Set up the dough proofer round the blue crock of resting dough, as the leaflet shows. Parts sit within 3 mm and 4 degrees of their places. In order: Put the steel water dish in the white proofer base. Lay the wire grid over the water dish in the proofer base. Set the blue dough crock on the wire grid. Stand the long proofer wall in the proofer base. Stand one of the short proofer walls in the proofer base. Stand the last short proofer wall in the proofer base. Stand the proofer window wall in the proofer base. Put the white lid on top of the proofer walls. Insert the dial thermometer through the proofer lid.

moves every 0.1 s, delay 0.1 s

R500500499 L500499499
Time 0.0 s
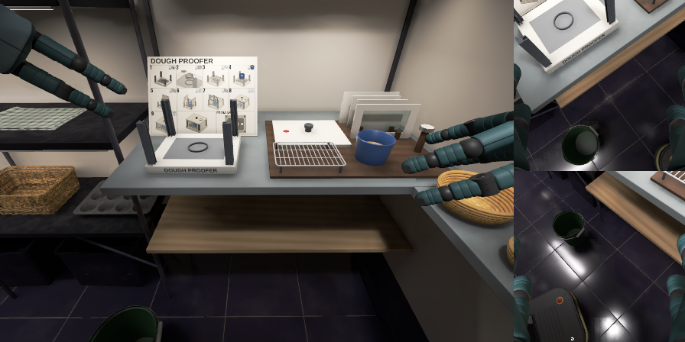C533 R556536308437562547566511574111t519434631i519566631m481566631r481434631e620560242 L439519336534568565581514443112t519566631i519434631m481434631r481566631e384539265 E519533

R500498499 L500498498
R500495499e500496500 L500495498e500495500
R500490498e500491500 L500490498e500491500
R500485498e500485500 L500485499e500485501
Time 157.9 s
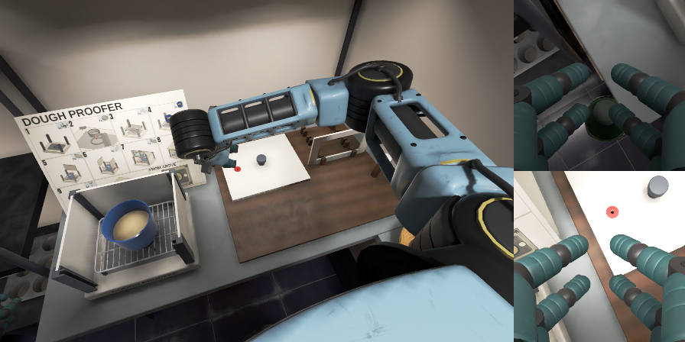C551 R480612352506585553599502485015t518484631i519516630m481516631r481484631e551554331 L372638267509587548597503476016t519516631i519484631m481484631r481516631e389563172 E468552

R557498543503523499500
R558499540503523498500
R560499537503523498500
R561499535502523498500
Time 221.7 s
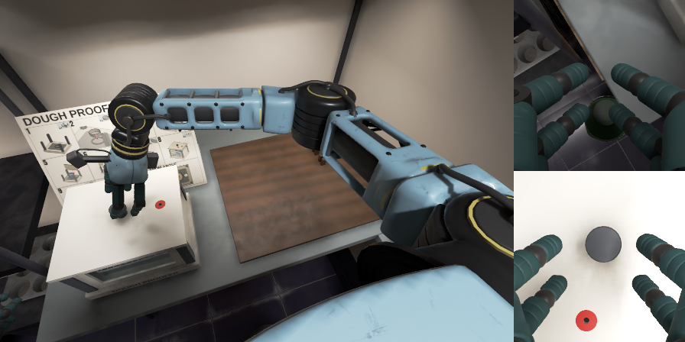C551 R435605316457587478455500589054t518465631i519535631m481535631r481465631e536560328 L372638267509587549597503476016t519516631i519484631m481484631r481516631e390563172 E468552

R565503519498520503500
R566505518498521503500
R565505518499521503500
R565505518499521503500
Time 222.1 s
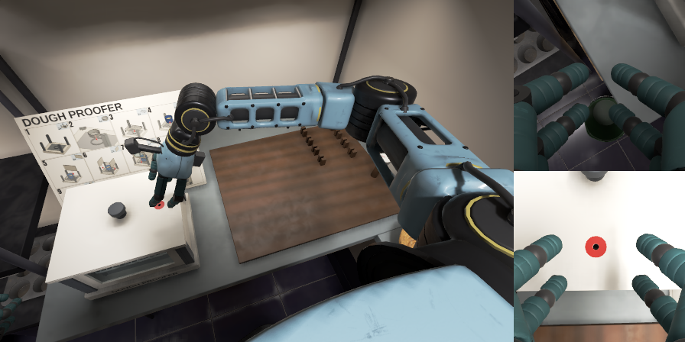C551 R455606323449585488478500597054t518465631i519535631m481535631r481465631e560560329 L372638267509587548597503476016t519516631i519484631m481484631r481516631e389563172 E468552

R565505519499521503500
R566506519499521503500
R566506519499521503500
R566506519500521503500
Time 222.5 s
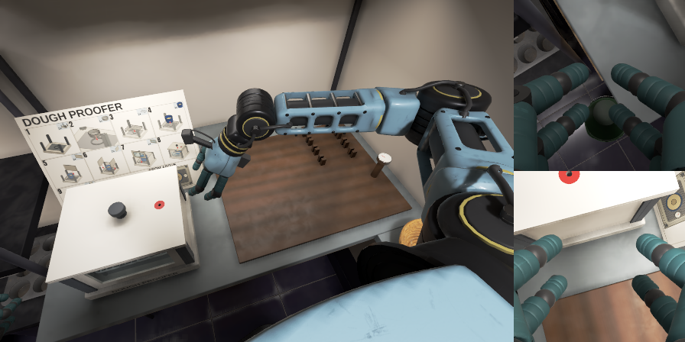C551 R477608329444583501502501600054t518465631i519535631m481535631r481465631e584557321 L372638267509587549597503476016t519516631i519484631m481484631r481516631e389563172 E468552

R565506519500521503500
R564505519500521503500
R561505518501520503500
R558505517501519502500
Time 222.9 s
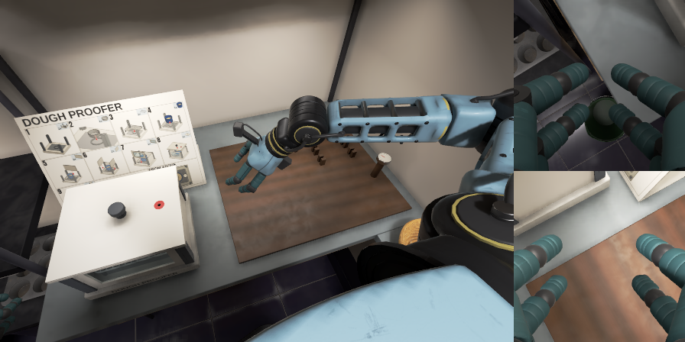C551 R495610336442581513524501597054t518465631i519535631m481535631r481465631e598553311 L371638267509587548597503476016t519516631i519484631m481484631r481516631e389563172 E468552

R550504514501517502500
R541503512501514502500
R527502507
R514501503500504500500
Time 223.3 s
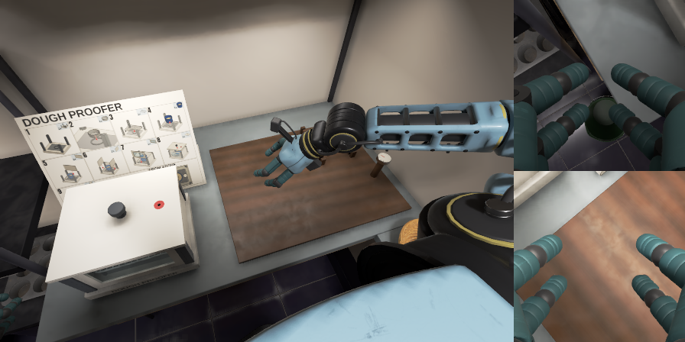C551 R511611341444579525541501591054t518465631i519535631m481535631r481465631e609546299 L371638267509587548597503476016t519516631i519484631m481484631r481516631e389563172 E468552

hold
hold
hold
hold
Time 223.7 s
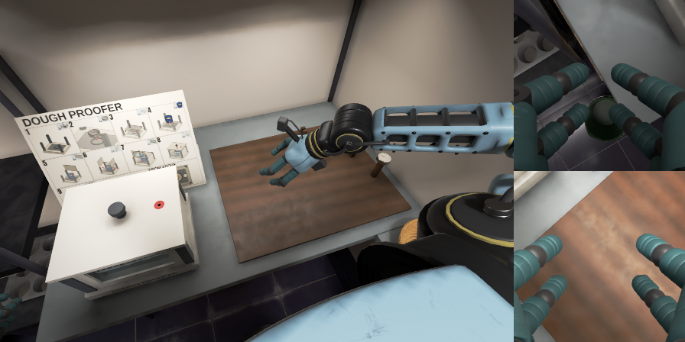C551 R514611342444579526543501590054t518465631i519535631m481535631r481465631e610544296 L371638267509587548597503476016t519516631i519484631m481484631r481516631e389563172 E468552

hold
hold
R500499499
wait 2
R504500503501502500500
R522501521503509500500e506501491
R556502550506523500500e512499477
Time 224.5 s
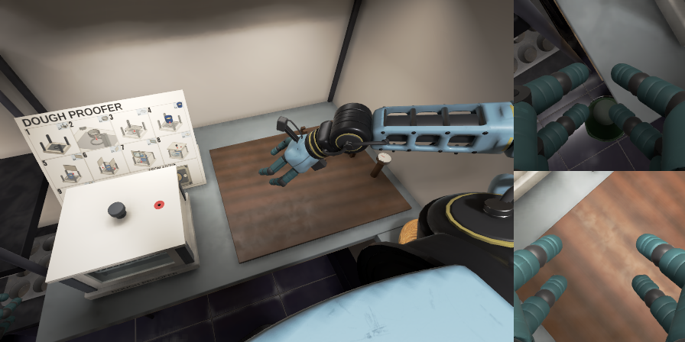C551 R513611342444579526544501590054t518465631i519535631m481535631r481465631e610544296 L371638267509587548597503476016t519516631i519484631m481484631r481516631e389563172 E468552

R602502575509538501500e520500457
R648505582511551503500e522506443
R678512566511557505500e520516431 Le500500500
R681523535510556507500e513526431
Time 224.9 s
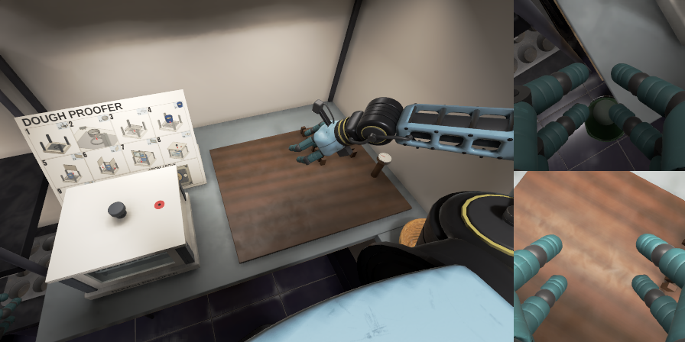C551 R549612367462574555578494562054t518465631i519535631m481535631r481465631e617546278 L371638267509587548597503476016t519516631i519484631m481484631r481516631e389563172 E468552

R655533504507549508500e507531438
R609533488504535507500e501531456
R560523487502521504500e499522473
R526511492e499511487
